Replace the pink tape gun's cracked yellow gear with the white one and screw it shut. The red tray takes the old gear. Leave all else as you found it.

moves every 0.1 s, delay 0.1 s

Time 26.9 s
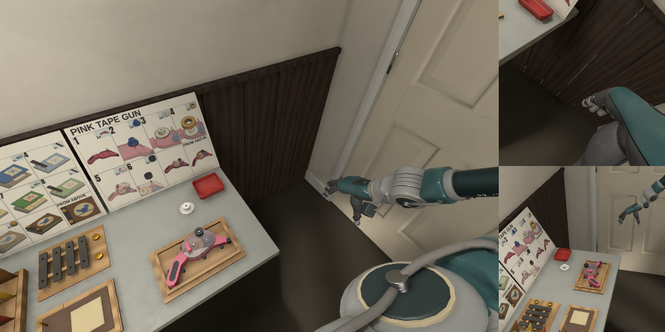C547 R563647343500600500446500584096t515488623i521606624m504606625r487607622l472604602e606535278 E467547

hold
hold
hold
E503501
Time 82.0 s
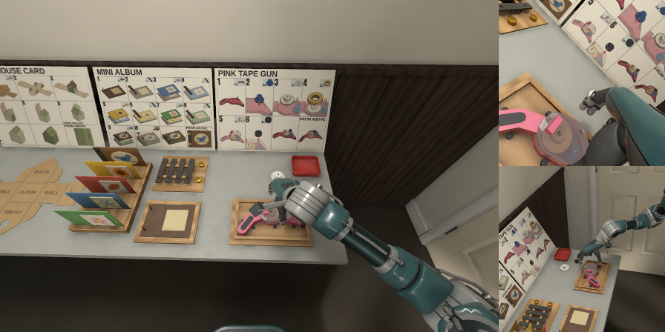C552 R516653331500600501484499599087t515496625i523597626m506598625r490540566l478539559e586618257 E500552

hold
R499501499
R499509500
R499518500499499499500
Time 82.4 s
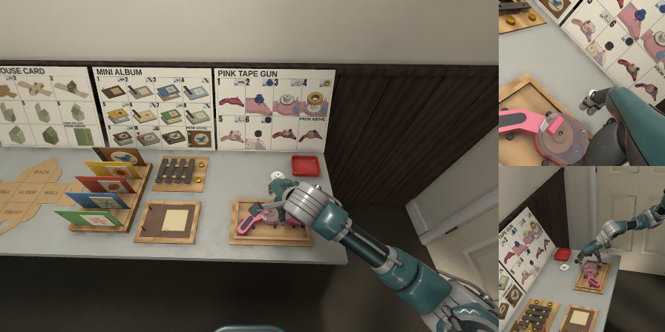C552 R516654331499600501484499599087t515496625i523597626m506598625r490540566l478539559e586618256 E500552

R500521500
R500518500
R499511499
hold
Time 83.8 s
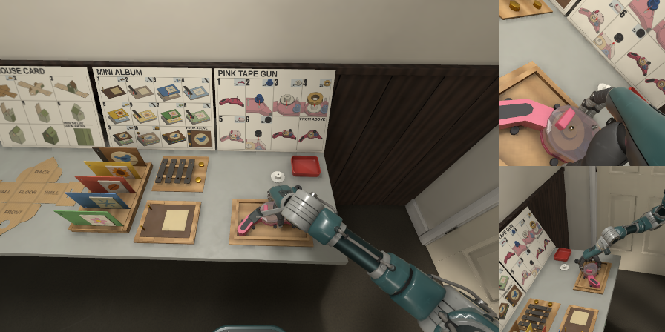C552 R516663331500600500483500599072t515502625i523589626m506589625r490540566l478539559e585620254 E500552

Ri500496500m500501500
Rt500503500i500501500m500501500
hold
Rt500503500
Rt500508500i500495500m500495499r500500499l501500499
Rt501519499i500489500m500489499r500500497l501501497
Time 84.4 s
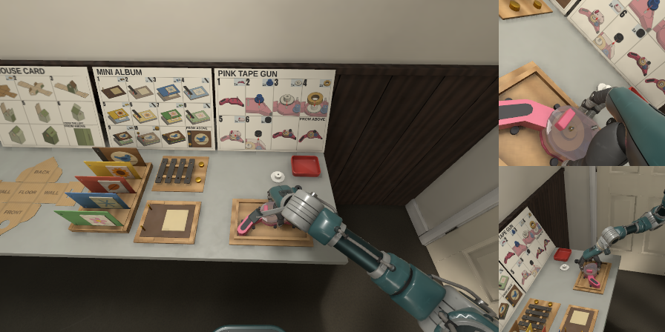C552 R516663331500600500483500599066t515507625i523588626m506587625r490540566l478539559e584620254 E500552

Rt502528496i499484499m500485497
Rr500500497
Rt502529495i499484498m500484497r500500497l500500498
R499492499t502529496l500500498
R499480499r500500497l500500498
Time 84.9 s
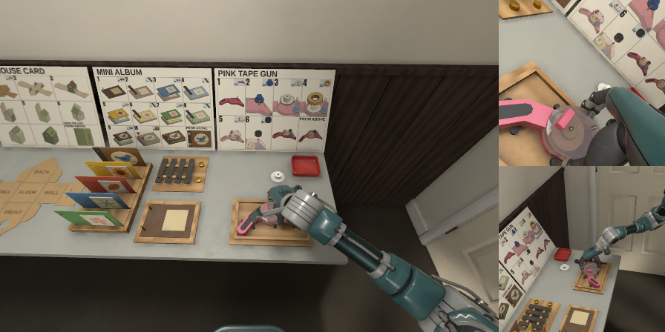C552 R516663331500600500483500599063t515508624i523586625m506585625r490540562l479540556e584620254 E500552

R497474503i499485499r500500497l501501498e503493511
R493475509e498495517
R487482519r500501497l500501498
R479490531
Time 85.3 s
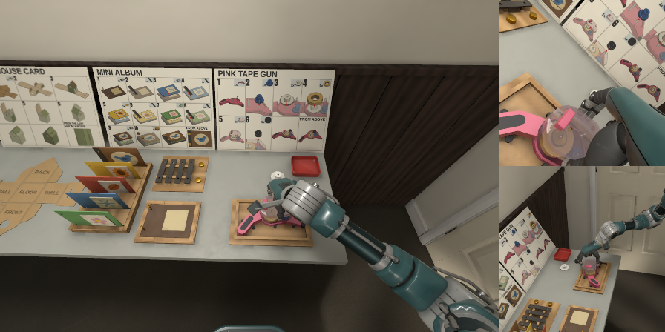C552 R515654333500600500483500599062t515508625i524585625m507585625r490540559l479541553e584618259 E500552

R474496539
R472499541501500500500r500501499l500501499
R473501540
R474504539
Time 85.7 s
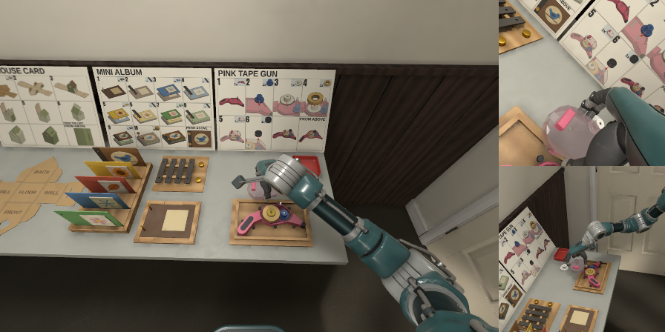C552 R505651348500600499483501599062t515508625i524585625m507585625r490541557l478541552e572620272 E500552

R477511536r499501499
R481522529
R487529518
R494531507
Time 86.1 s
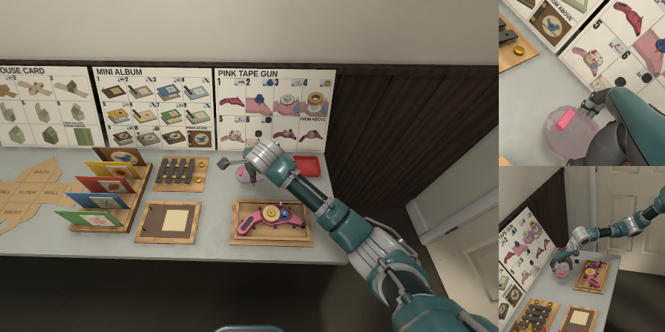C552 R495656364500600499483501599062t515508625i524585625m507585625r490542556l478542551e559619282 E500552

R499524500e498503497
hold
R500502499
hold
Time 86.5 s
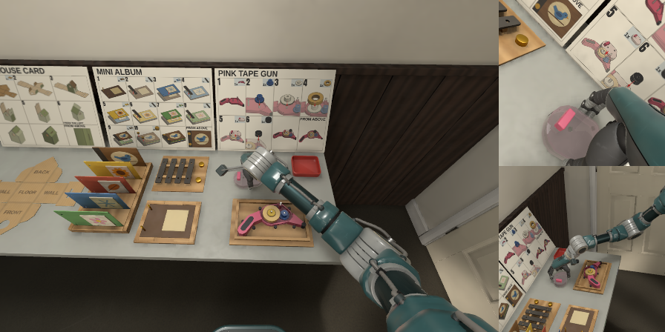C552 R494666366500600500483500599062t515508625i524585625m507585625r490542556l478542551e556620281 E500552

hold
hold
R499501499
hold
R499502499
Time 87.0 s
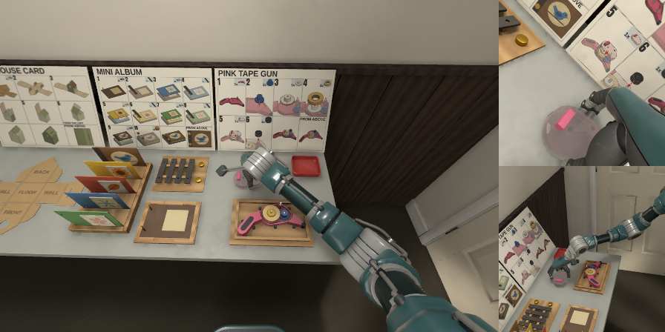C552 R494666366500600500483500599062t515508625i524585625m507585625r490542556l478542551e556620281 E500552

R499502499
R499502499
R500502499
R500502499
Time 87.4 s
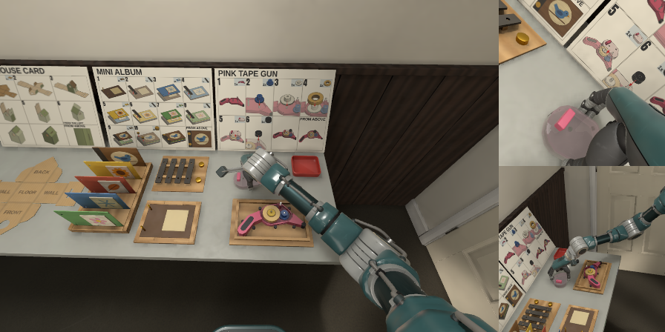C552 R494667366500600500483500599062t515508625i524585625m507585625r490542556l478542551e556620281 E500552

R499499499
hold
hold
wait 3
R500500499t501524497i499488499m499488498r500501500
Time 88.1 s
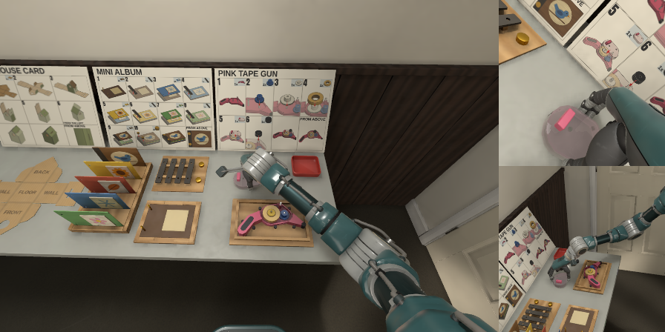C552 R494667366500600500483500599063t515508625i524585625m506585625r490542556l478542551e556620281 E500552

Rt500509500i500495500m500495500
Rt500499500i500501500m500501500r500499500
Rt500499500r500499500
Rt500499500i500502500m500502500
Rt500499500i500502500m500502500
Rt500496500i500505500m500505500r500500501l500500501
Rt500491500i500509500m500509500r500500503l501498503
Rt500493500r500499504l501497504
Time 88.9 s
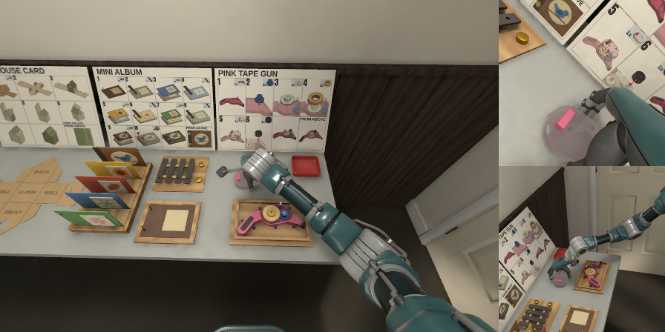C552 R494667366500600500483500599072t515503625i524590625m507590625r490542557l478542552e556620281 E500552

Rr500499507l500499504
Rr500499505l500500503
Rr500500504l500500503
R499497499r500500502
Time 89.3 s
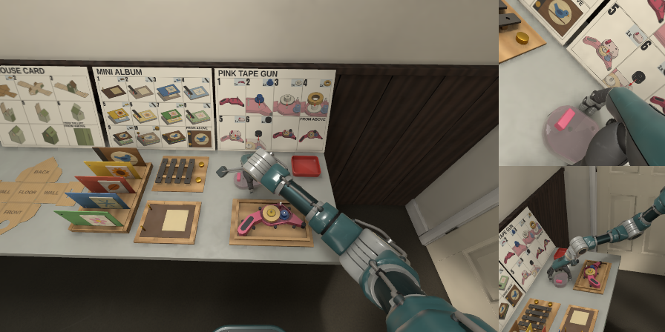C552 R494667366500600500483500599085t515497624i524596625m507596625r490540563l478540556e556620281 E500552

R500483498500501500500r500500502
R501468496500502500500l500500501
R506464486500503500500
R512470474500505500500l501500501
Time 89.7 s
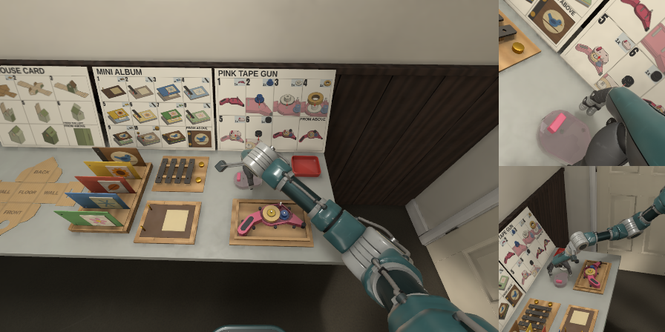C552 R495658365500600500485500599085t515497624i524596625m507596625r490540566l478540558e557619281 E500552

R518481462500506500500
R522491454500506500500
R524497450499506499500e530505469
R523500450499506499500
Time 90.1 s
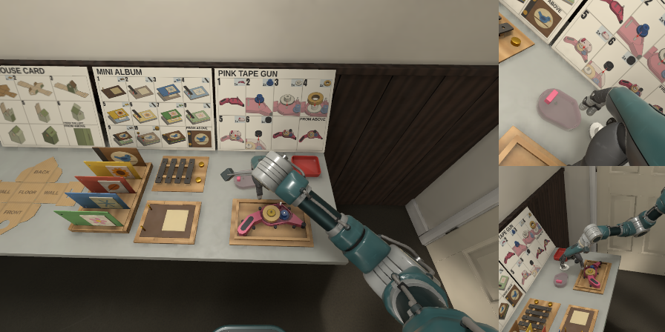C552 R503651348499600501494499600085t515497624i524596625m507596625r490540566l479540559e567622273 E500552

R520505456499506500500
R517509464499505500500
R510508478499503499500
hold
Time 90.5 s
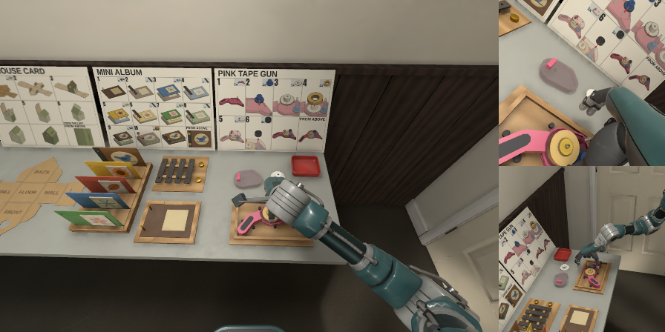C552 R511653332500600500502500600085t515497624i524596625m507596625r490540566l479540559e577623260 E500552

hold
R499500499500500500500
hold
R499500499t500502500i500497500m500498500
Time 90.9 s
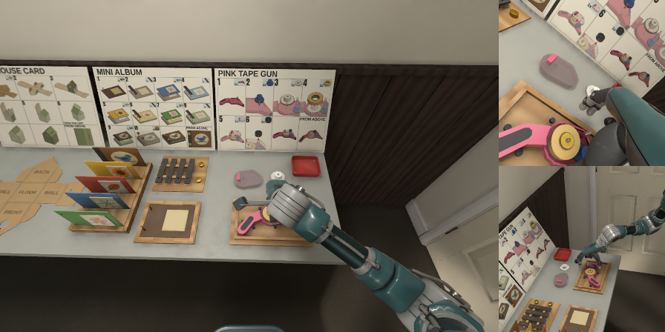C552 R512654331500600500502500600085t515497624i524596625m507596625r490540566l479540559e578623258 E500552

R499508499t500505500i500495500m500495500
R499517498500501500500i500495500
R500522497t500504500i500495500m500495500
R499520498i500498500m500499500
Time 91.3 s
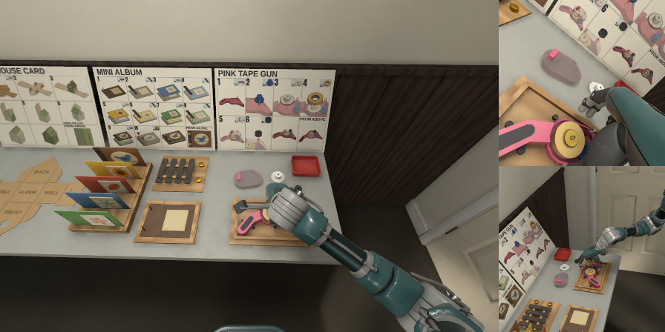C552 R512659330500600500503500600075t515501625i524591625m507592625r490540566l479540559e578624257 E500552

R499512499t500511501i500494501m500494500r500500499l500500499
R499504499t499500500i500499500m500499500r500499500l500499501
Rt500508500i500495500m500495500r500500499l500500499
Rt500497499i500502499m500502500r500500501l500500501
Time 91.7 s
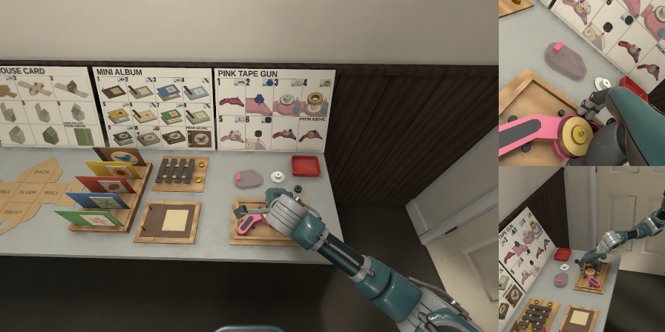C552 R512663330500600500503500600066t515507625i524587626m506588625r490540566l479539559e577625255 E500552

Ri500499500m500498500
Rt500502500i500495500m500495500
Rt500505500i500494500m500495500
Ri500495500m500495500
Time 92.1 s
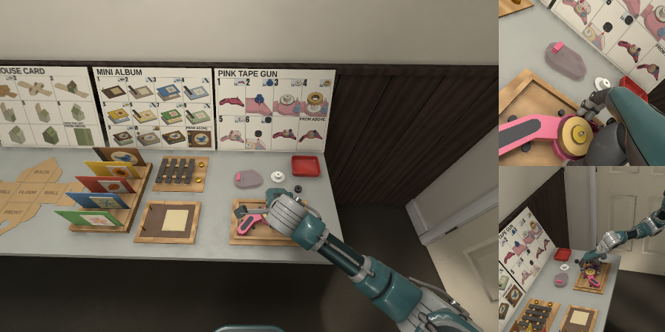C552 R512663330500600500503500600062t515508625i524584625m506584625r490540566l479539560e577625254 E500552

Rt500504500i500495500m500495500
Rt500504500i500495500m500495500
Rt500504500i500495500m500495500
Rt500504500i500495500m500495500
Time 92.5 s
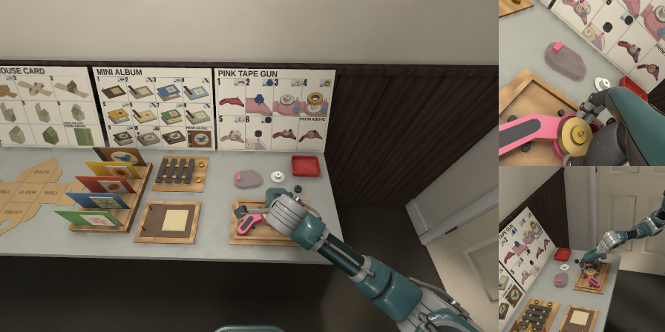C552 R512663330500600500503500600050t515513625i524578625m506578625r490540566l479539560e577625254 E500552

Rt500501500i500499500m500499500
Rt500506499i500498499m500498499r500500499l500500499
Rt500510499i499496500m500496499r500500497l501500497
Rt500512499i499495500m500495499
Rt501512499i499493500m500493499r500500497
R499498499i499492499r500500497l501500498
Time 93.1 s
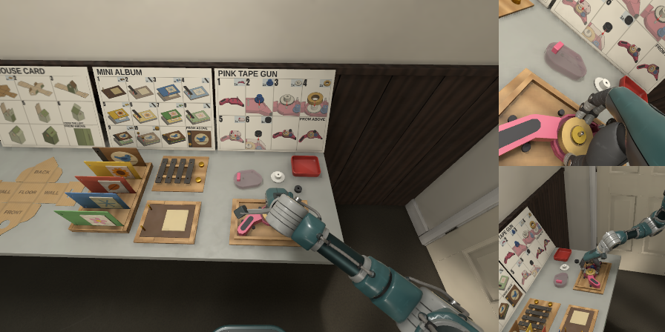C552 R512663330500600500503500600048t515515624i524577626m506578625r490540564l479539557e577625254 E500552

R499486500l500500498e503496506
R498473500r500500497l500500498e503494511
R490472506r500500497l500500498
R480478514
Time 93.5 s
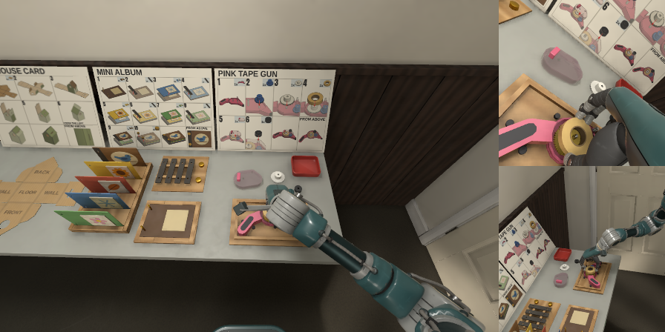C552 R512658330500600500503500600047t515515625i524577626m506577626r490540561l479539555e578624257 E500552

R467487522r500501497l500501498
R459495528
R455499531
R455500532r500501499l500501499
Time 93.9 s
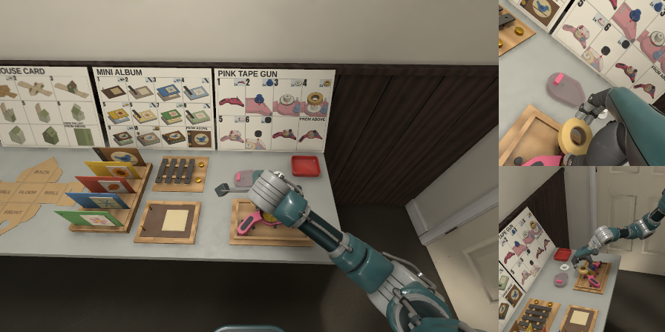C552 R499652340500600500503500600047t515514625i524576626m506577626r490541558l479540553e565625268 E500552

R456501532
R457504531e459491527
R461513527r499501499l500501499e463491521
R467523523e468494513
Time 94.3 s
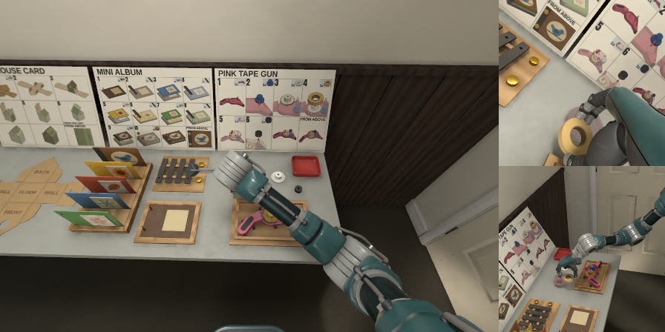C552 R481652353500600499503501600047t515514625i524576626m506577626r490542557l478541552e546623280 E500552

R480531513
R492532505
R499522499
R500508498
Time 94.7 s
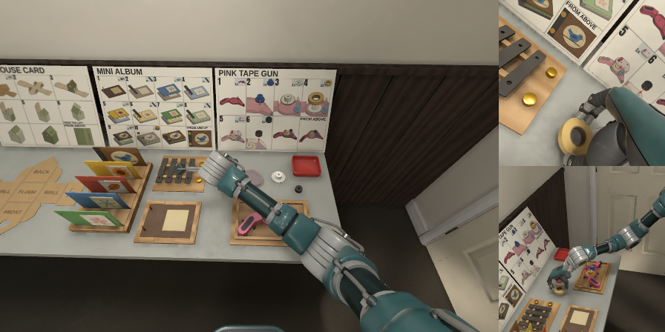C552 R472664360500600500503500600047t515514625i524576626m506577626r490542556l478542551e537622283 E500552

hold
hold
hold
R500501499
R500502499
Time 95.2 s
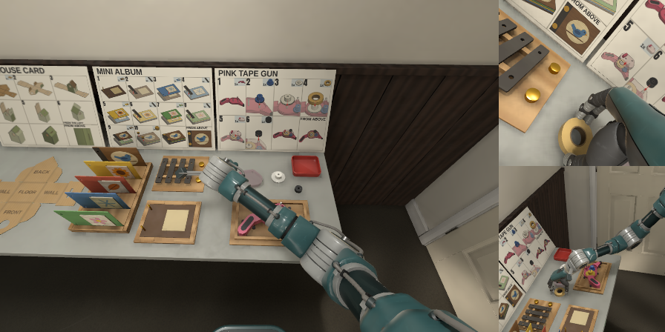C552 R472666360500600500503500600047t515514625i524576626m506577626r490542556l478542551e537623282 E500552

R500502499
R499502500
R499502500
R499501499
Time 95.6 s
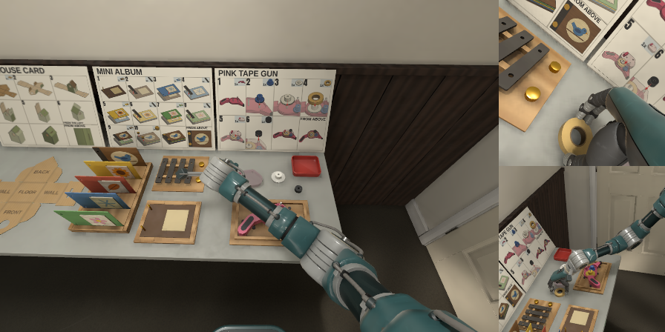C552 R472667360500600500503500600047t515514625i524576626m506577626r490542556l478542551e536623282 E500552

R499500499
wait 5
Rt500508499i500496499m500496499
Rt500501500i500499500m500499500
Rt500499500i500501500m500501500
Rt500499500i500502500m500502500
Rt500498500i500502500m500502500
Rt500498500i500503500m500503500
R500499499t500493500i500508500m500507500r500499502l500499502
Rt500495500m500507500r500499504l500499503
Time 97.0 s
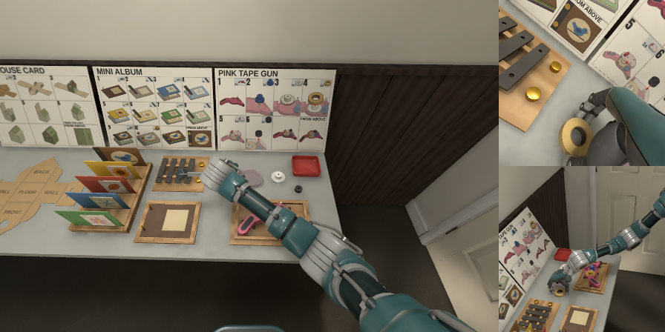C552 R472667360500600500503500600053t515511625i524579626m506580626r490542556l478542551e536623282 E500552

Rl501498505
Rr500499506l501499503
Rl501498504
Rr500499505l501499504
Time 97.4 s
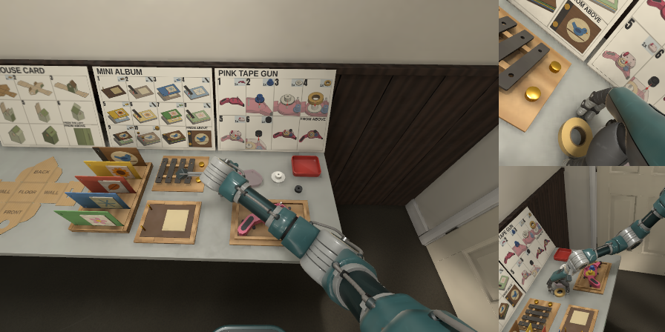C552 R472667360500600500503500600065t515507625i524586626m507586626r490541561l478540555e536623282 E500552

R499493499r500500502
R501477498r500500502
R506465494t500501500
R516465487
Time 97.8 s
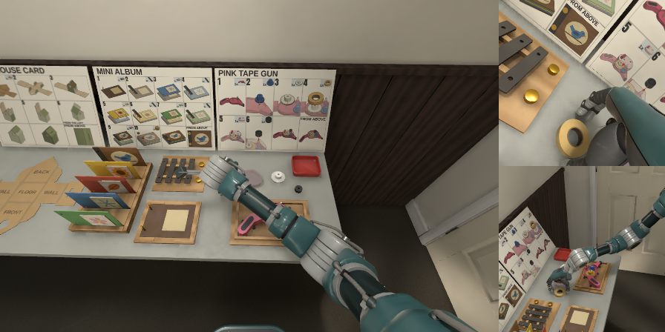C552 R472663360500600500503500600065t515506625i524586626m507586626r490540565l479539559e537622282 E500552

R527473479
R536484473
R541493469e542506480
R543498467e544504477
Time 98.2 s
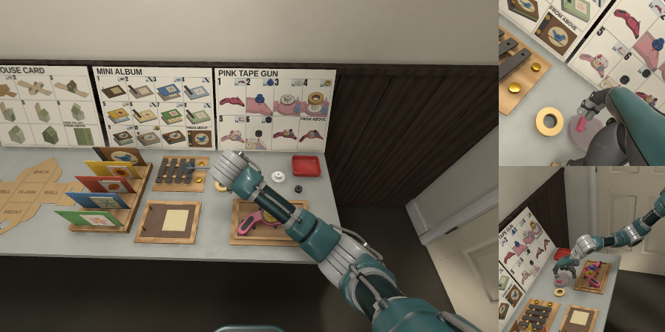C552 R483651352500600501503499600064t515507625i524586626m507586626r490540566l479539559e548624279 E500552

R542499467e544502473
R542500467
R540502469
R534507473
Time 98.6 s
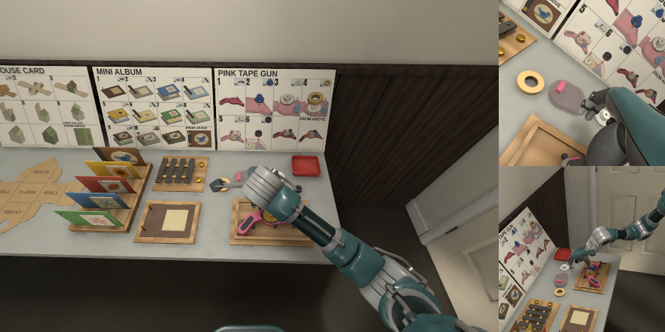C552 R501650339499600501503499600064t515507625i524586626m507586626r490540566l479539559e567625267 E500552

R525509480
R512506490
hold
hold
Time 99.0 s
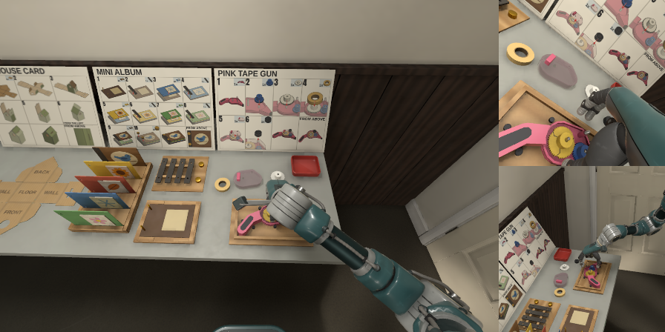C552 R512653331499600500503500600064t515507625i524586626m507586626r490540566l479539559e577624258 E500552

hold
R499506499t500504500i500496500m500495500
R499512499500500499500t500509500i500490500m500490500
R499516499t500502500i500499500m500499500
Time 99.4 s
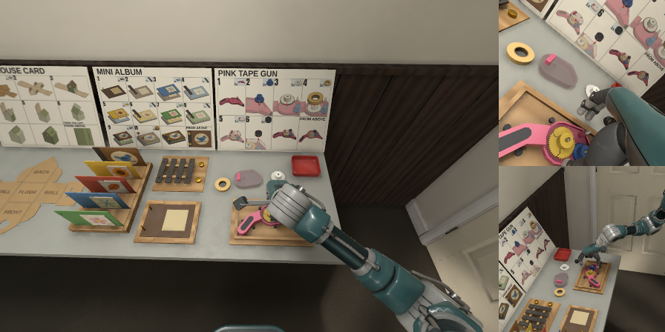C552 R512654331500600500503500600063t515508625i524586626m506586626r490540566l479539559e577624257 E500552

R499515499t500507500i500497500m500497499r500500499l500500499
R499515499t500502500i500496500m500496500r501500500l500500501
R499514498t500503500i500495500m500495500r501500500
R499508499t500499500i500499500m500499500r500500501l500500501
